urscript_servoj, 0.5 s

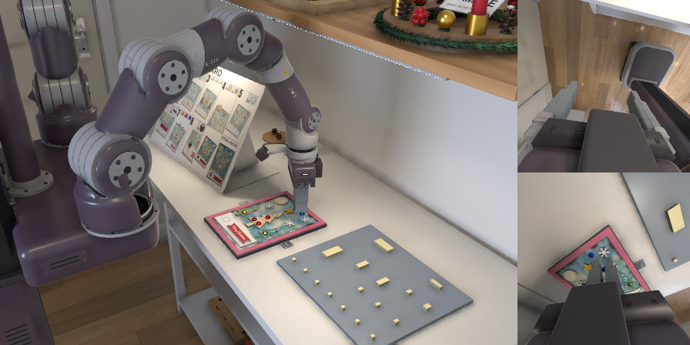R joints -12 40 28 78 0 34 37, 491 -96 833, -1 0 -100, -42 -91 0, 11. L joints 79 6 34 121 0 19 -80, 110 448 901, 0 -1 -100, 0 -100 1, 94. Torso joints 692. Base. Camera -91 -960 1495, 42 77 -48, 87 -49 -3
servoj([-0.2103, 0.7014, 0.4886, 1.3654, 0.0010, 0.5929, 0.6413]) # right
rq_move(225) # right
servoj([1.3855, 0.1071, 0.6014, 2.1132, 0.0061, 0.3276, -1.3913]) # left
rq_move(0) # left
set_torso([0.692])
set_base([0.000, 0.000, 0.0000])

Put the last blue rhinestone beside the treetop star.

servoj([-0.3118, 0.8693, 0.4008, 1.1729, 0.0116, 0.6972, 0.7340]) # right
rq_move(255) # right
servoj([1.3863, 0.1062, 0.6014, 2.1142, 0.0071, 0.3279, -1.3930]) # left
set_base([0.000, 0.000, 0.0002])
